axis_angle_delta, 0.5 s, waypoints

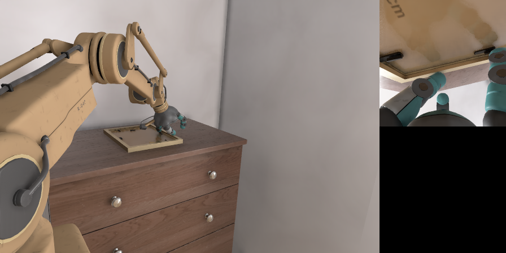R 646 597 38, 52 11 -85, 53 73 42, 67, tips 0 -6 117, 69 40 120, -40 23 120. Camera 72 -307 340, 57 78 -25, 81 -58 5

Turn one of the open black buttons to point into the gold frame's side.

position: 0.0 0.0 -0.5; rotation: 0.12 0.02 -0.99 5.4; gripper: 7.1; thumb: 0.0 -0.4 0.3; index: 0.1 0.0 -0.1; middle: 0.0 0.0 0.0
